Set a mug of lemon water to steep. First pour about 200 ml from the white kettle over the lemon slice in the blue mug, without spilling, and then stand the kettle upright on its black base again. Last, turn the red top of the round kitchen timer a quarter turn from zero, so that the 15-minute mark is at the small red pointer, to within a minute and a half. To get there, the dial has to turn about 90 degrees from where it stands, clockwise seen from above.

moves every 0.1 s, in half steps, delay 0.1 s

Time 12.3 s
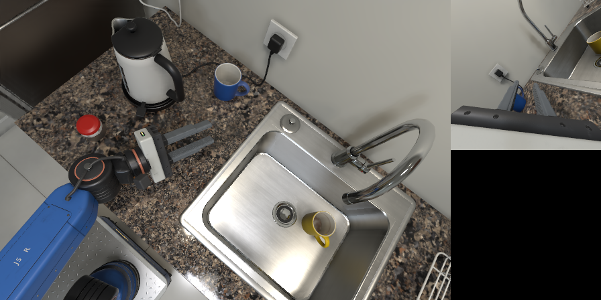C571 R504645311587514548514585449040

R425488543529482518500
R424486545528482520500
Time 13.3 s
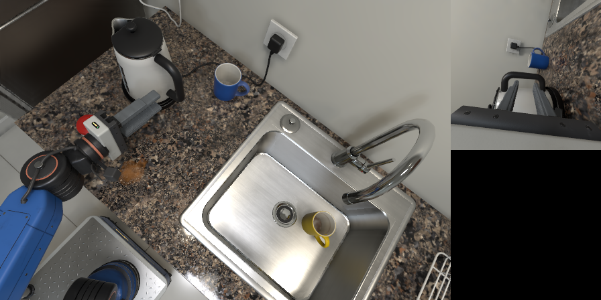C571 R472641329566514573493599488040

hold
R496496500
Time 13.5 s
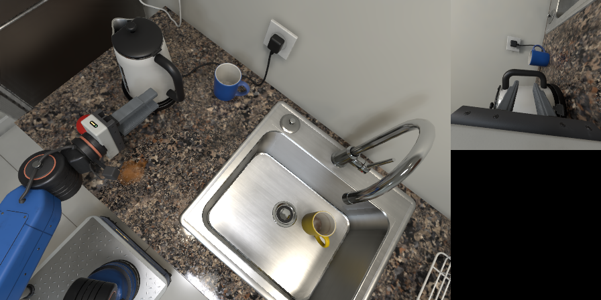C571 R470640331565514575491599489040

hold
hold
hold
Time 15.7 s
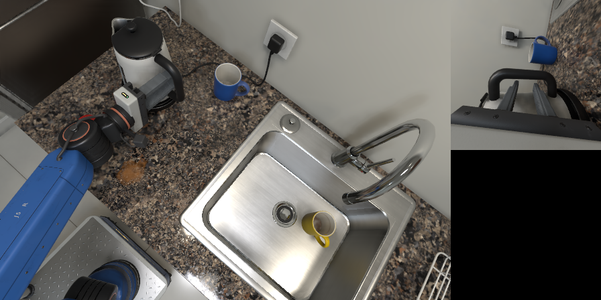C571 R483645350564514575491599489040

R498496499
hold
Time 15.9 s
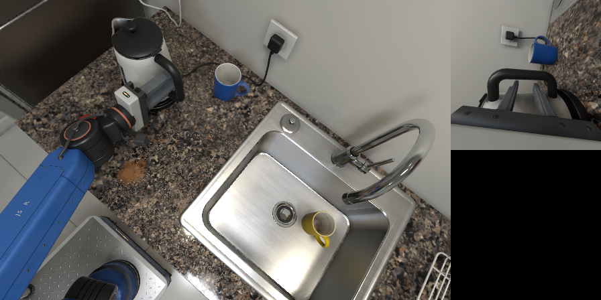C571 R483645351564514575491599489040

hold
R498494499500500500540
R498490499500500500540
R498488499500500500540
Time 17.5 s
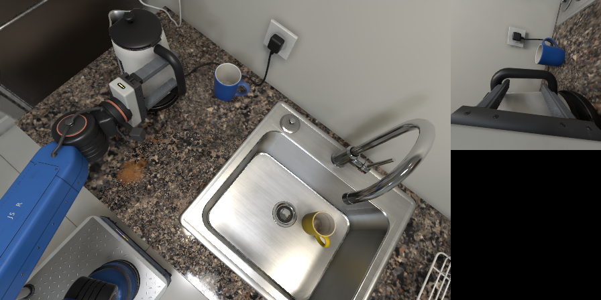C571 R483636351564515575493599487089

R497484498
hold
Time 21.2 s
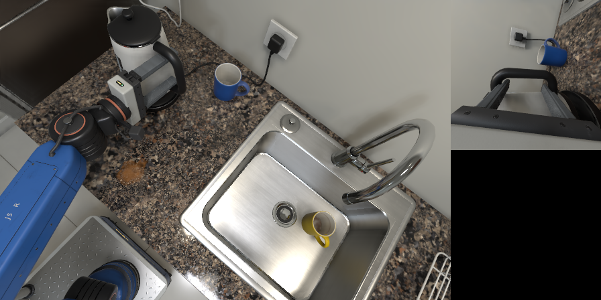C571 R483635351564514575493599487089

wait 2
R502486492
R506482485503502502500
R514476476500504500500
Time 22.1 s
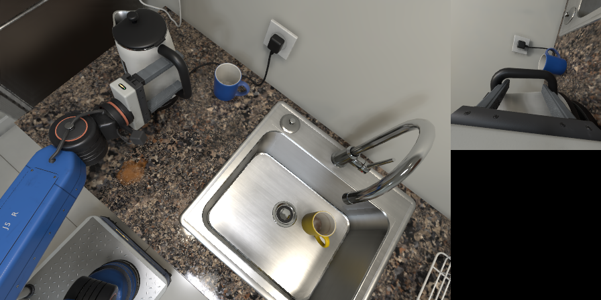C571 R488631344568515572497599483089

R558458434489514487500
R565458433486514483500
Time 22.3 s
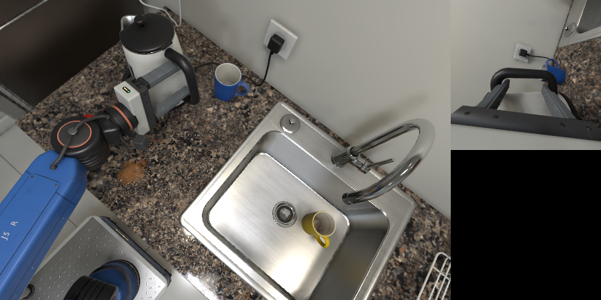C571 R493628339571515569501598478089

R568462437485514482500
R572466446482514483500
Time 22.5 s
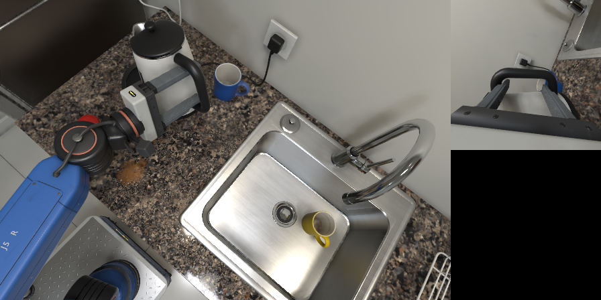C571 R500625332575514564507596471089

R572470453480514482500
R574478466479514481500
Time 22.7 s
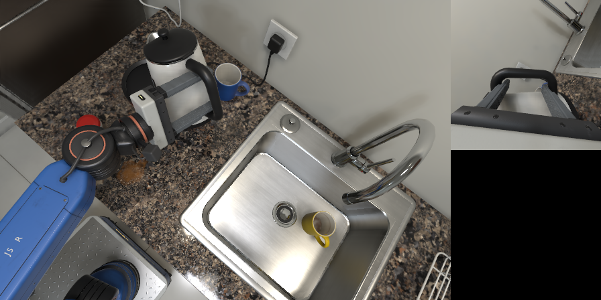C571 R507622326579513560512592463089

R572482474479514481500
R573484484477512480500
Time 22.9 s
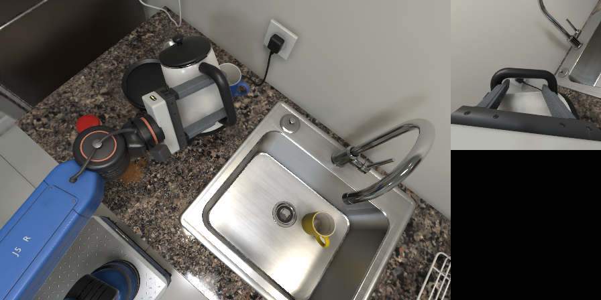C571 R515620323583512555517587454089

R573484488477512480500
R573488497476510482500
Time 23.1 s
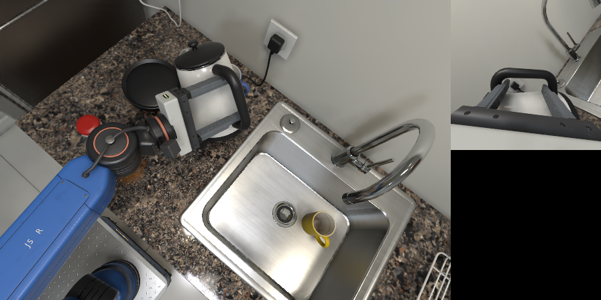C571 R523619321586510549522580445089

R569490500477510485500
R564492501478508486500
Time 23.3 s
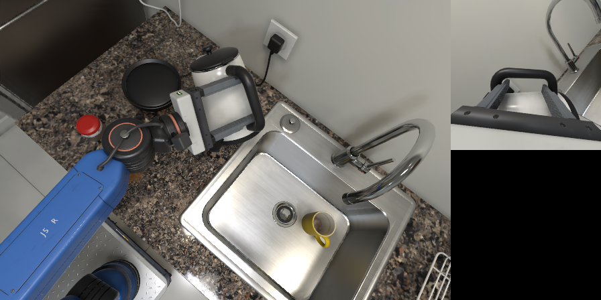C571 R531619320589509545526573436089

R554492503482506487500
R542492503485506489500
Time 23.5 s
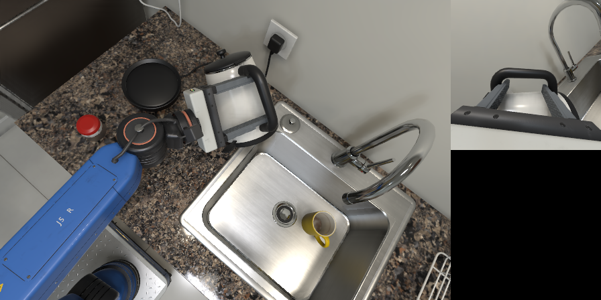C571 R538619321591507541527565429089

R531492502488504493500
R521492500491502495500
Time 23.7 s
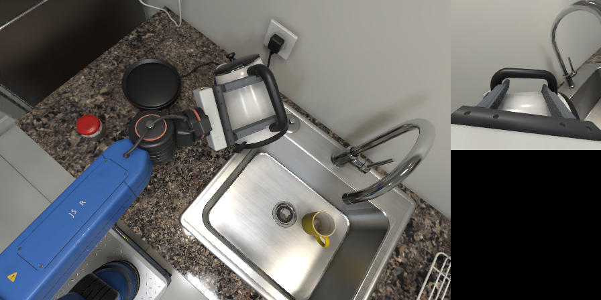C571 R543619321592506539528559424089

R512490500496502495500
R503492502
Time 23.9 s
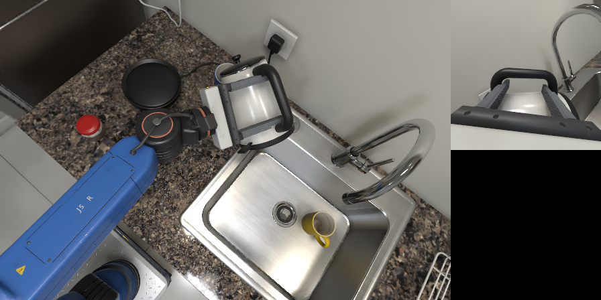C571 R546619321592506538529555422089

hold
hold
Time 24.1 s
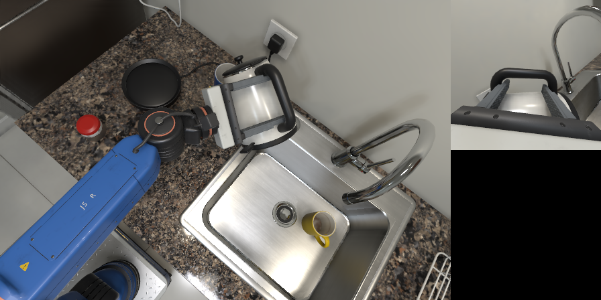C571 R547619321593505537529554421089

hold
hold
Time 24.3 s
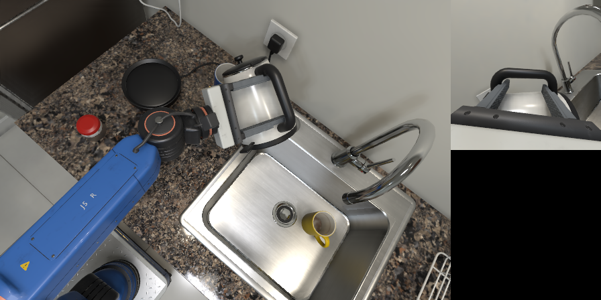C571 R547619321593505537529554421089

R498490499500500500500
hold
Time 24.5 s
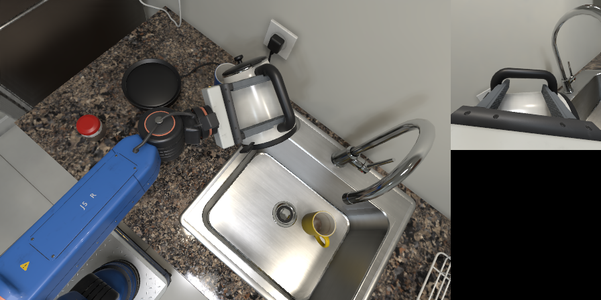C571 R546619321593505537529554421089

hold
hold
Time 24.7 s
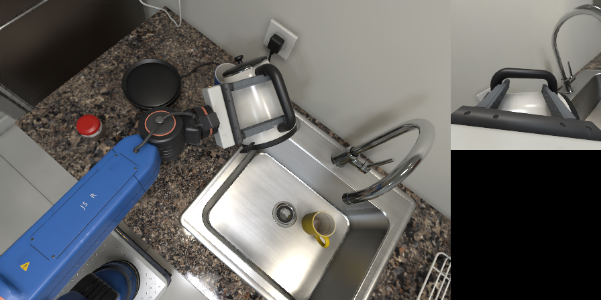C571 R547619321593506537528554421089

R496490500
hold
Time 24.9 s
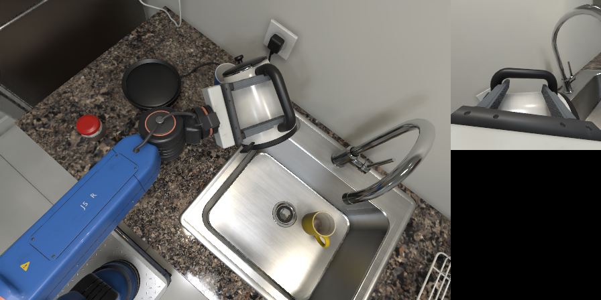C571 R547619321593506537529554421089

hold
hold
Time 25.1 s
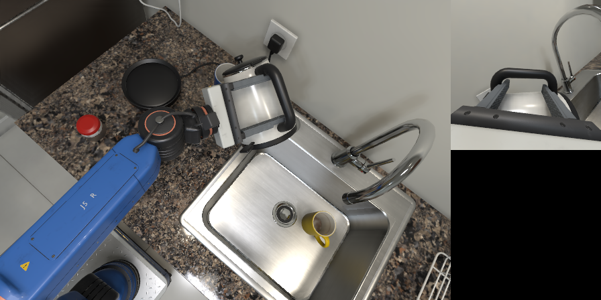C571 R547619321593506537528554421089

hold
hold
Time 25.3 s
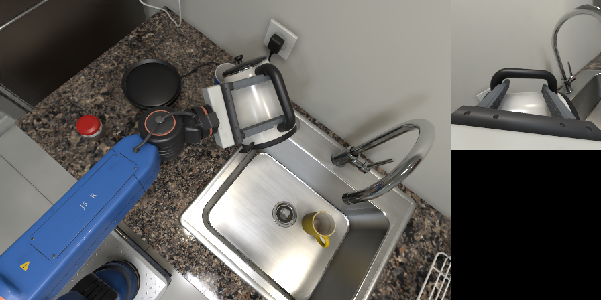C571 R547619321593506537528554421089

hold
hold
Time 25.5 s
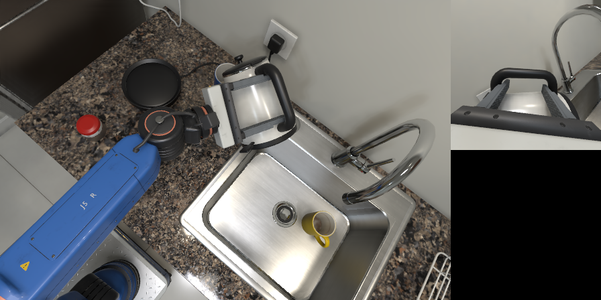C571 R547619321593506537529554421089

R496488500499500497500
R495484502497500496500
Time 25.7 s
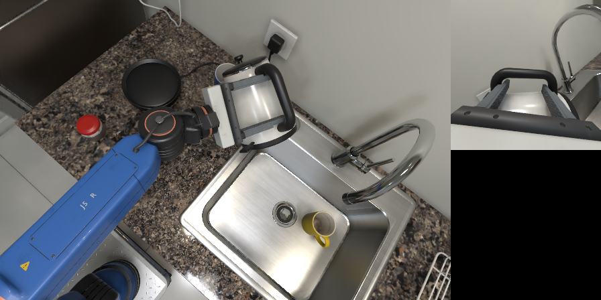C571 R547619321593506537529554421089

R493480505494500494500
R491478508491500492500
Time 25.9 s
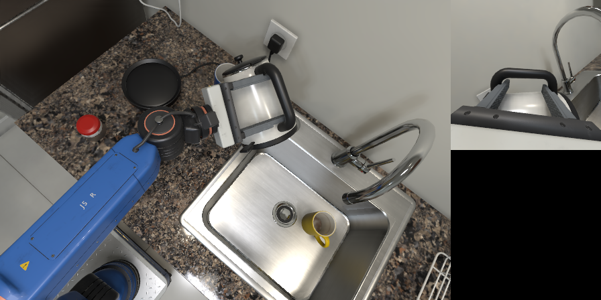C571 R546619322593505537529553420089

R490476510487498490500
R489474512485498489500
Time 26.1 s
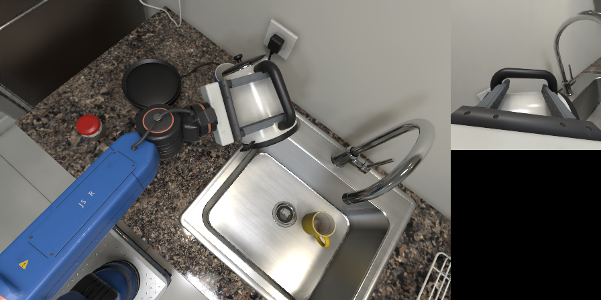C571 R546617323593504537530549418089

R490474510485500489500
R491478511489500491500
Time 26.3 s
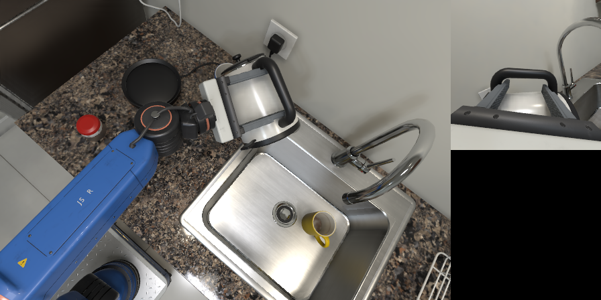C571 R545616324593503537532543416089

R492480509492500493500
R492482507494500494500
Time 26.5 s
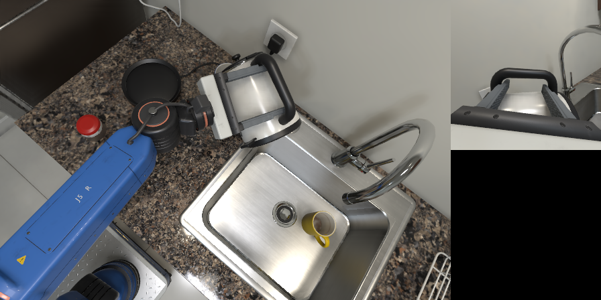C571 R544614325593502537533538414089

R493482505493500496500
R494482506493500496500
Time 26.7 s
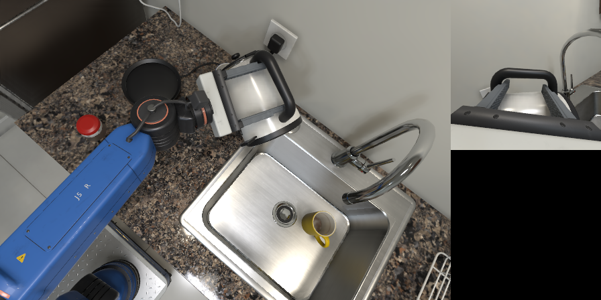C571 R544613326593502537534536413089

R495482504496498495500
R495484504496498495500
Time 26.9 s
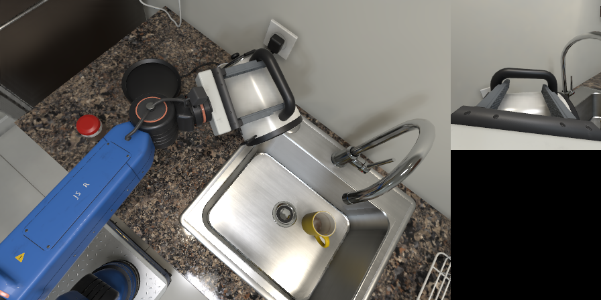C571 R543613326593502537534533412089

R494484503494500494500
R493484505494500494500
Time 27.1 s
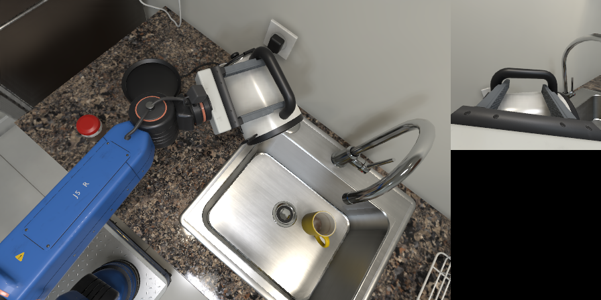C571 R543612327593501537535532412089

R493484505494500494500
R495482504493500496500
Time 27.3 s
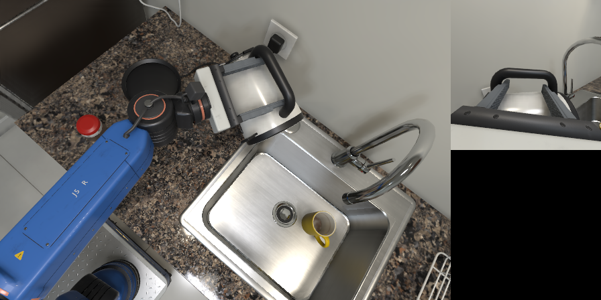C571 R543611328593501537535529411089

R494484506493500496500
R494484506494500494500
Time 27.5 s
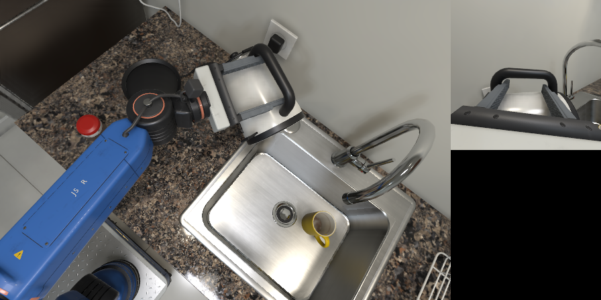C571 R543611328593501537535527410089

R493484505494500494500
R493484505494500494500
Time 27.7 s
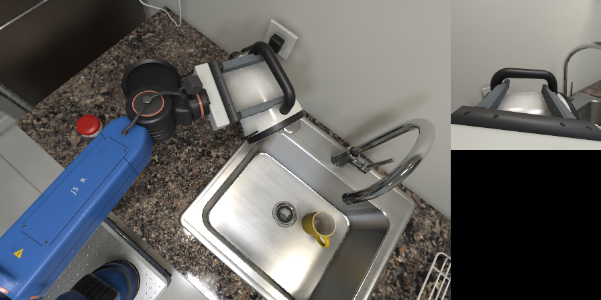C571 R542610329593501537536524410089

R493484505494500494500
R494486506494498494500
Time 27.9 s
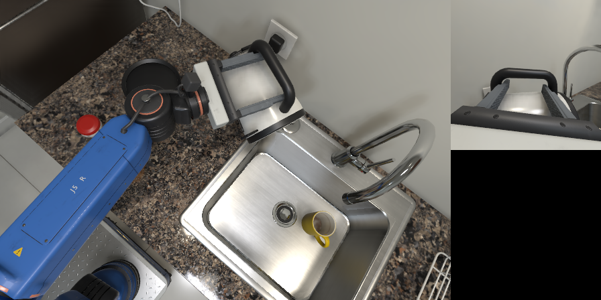C571 R542609329593500537536522409089

R494484503
R495484502495500497500
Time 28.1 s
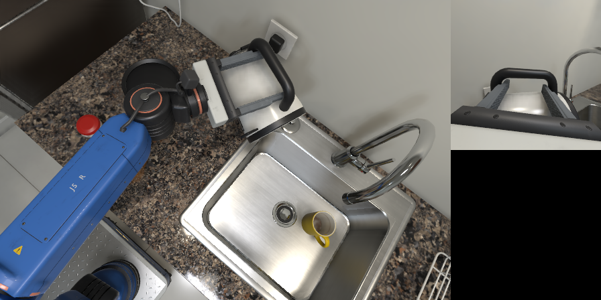C571 R542609330593500537536520409089

R495486502
R496488503496500495500
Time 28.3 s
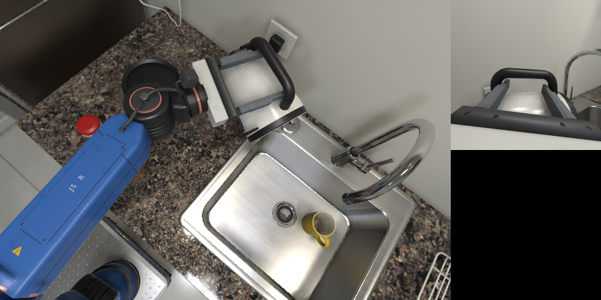C571 R541608330593500537537519409089

hold
hold
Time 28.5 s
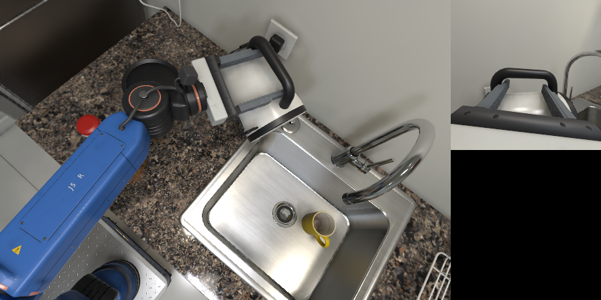C571 R541608330593500537537518409089

hold
hold
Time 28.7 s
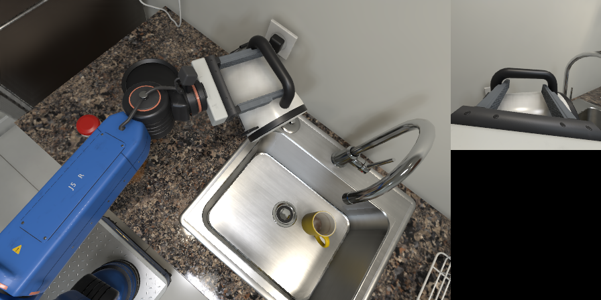C571 R541608331593499537537517409089

hold
hold
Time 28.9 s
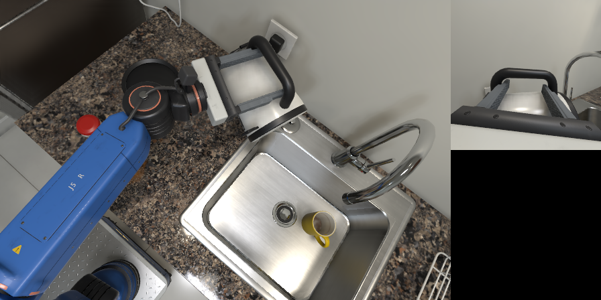C571 R541608331593499537537517409089

hold
hold
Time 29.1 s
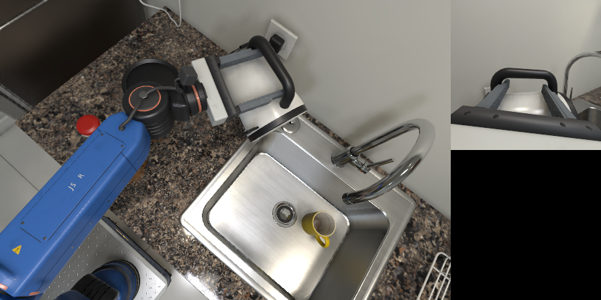C571 R541608330593499537537517409089

hold
hold
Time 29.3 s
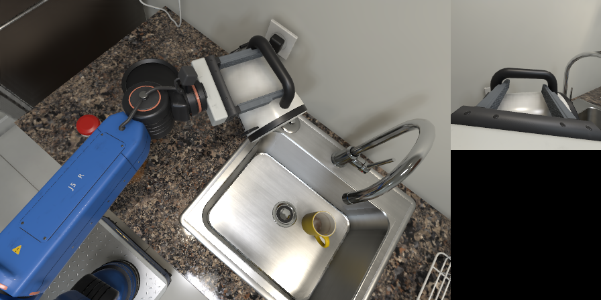C571 R541608331593499537537517409089

hold
hold
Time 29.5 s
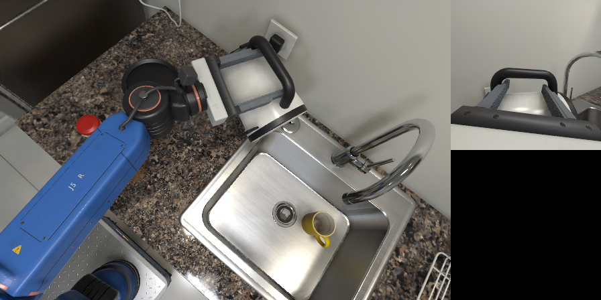C571 R541608331593499537537517409089

hold
hold
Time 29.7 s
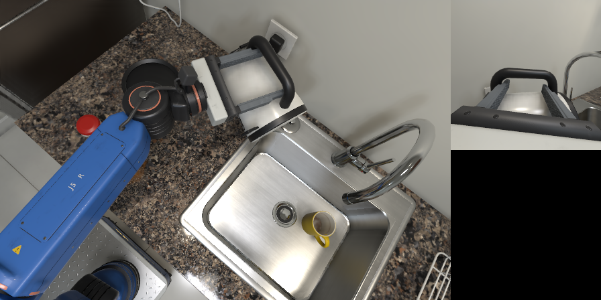C571 R541608331593499537537517409089

hold
hold
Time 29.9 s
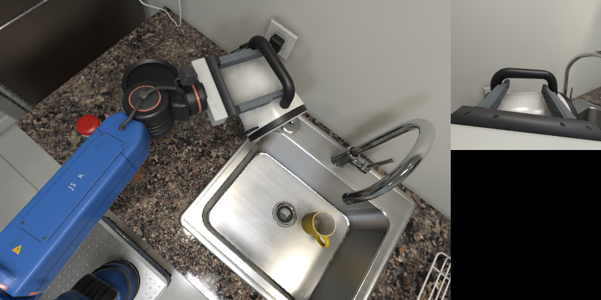C571 R541608331593499537537517409089

hold
hold
